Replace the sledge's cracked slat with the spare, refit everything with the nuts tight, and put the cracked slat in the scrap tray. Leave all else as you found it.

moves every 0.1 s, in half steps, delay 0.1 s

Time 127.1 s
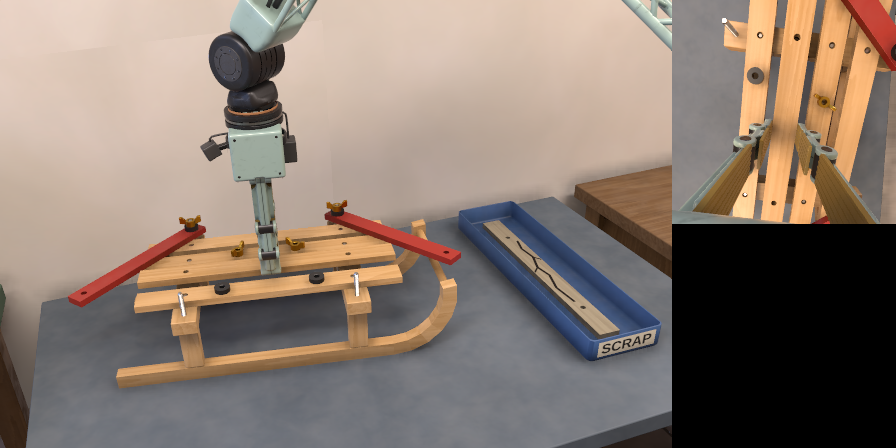C528 R461648503500600500489500599039e530478459

R500510500
R500512500
R502510499
hold
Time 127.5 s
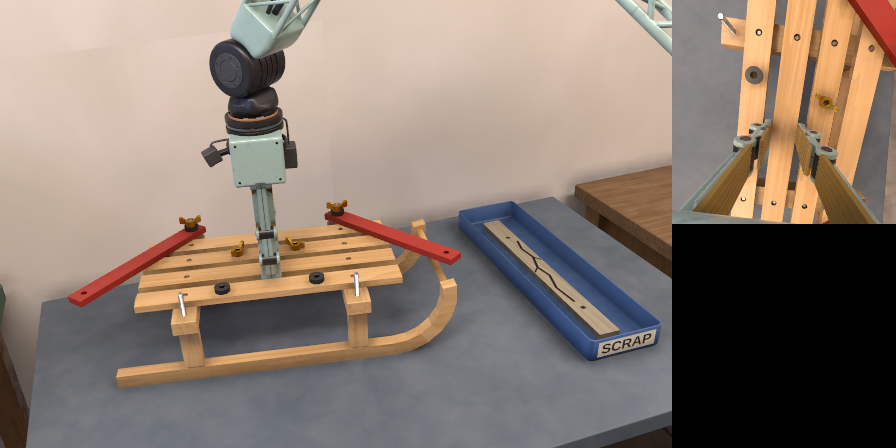C528 R461650503500600500489500599039e529480459

hold
R500504500500500500510
R500504500500500500504
hold
hold
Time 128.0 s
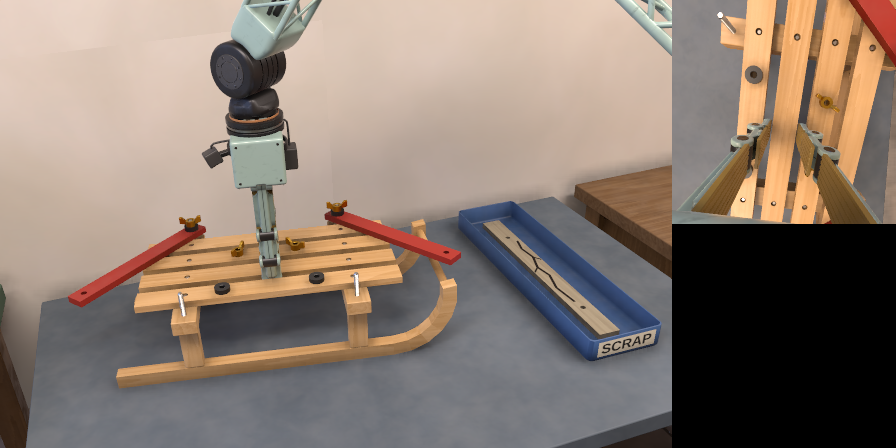C528 R461651503500600500489500599049e529480459

hold
hold
hold
hold
R500474500500500500505
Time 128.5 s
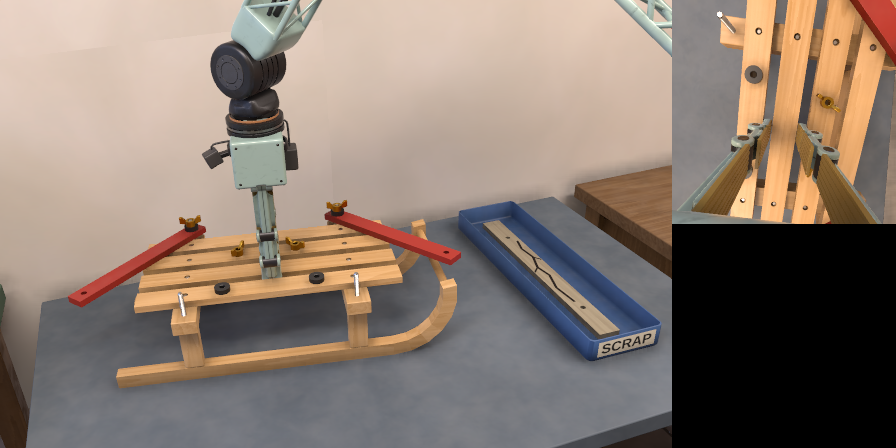C528 R461651503500600500489500599043e529480459

R502450499500502500500
R511440500500508500500
R522452502500516500500
R540462504499520498500
